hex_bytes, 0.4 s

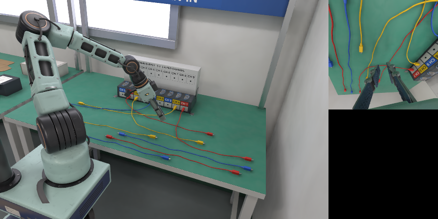R 20 590 965, 49 87 10, -20 -1 98, 26. Base. Camera 674, 3 50 86, 100 -6 0

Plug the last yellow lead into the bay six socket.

9B166A76A9BC7FAB02CFD800800800
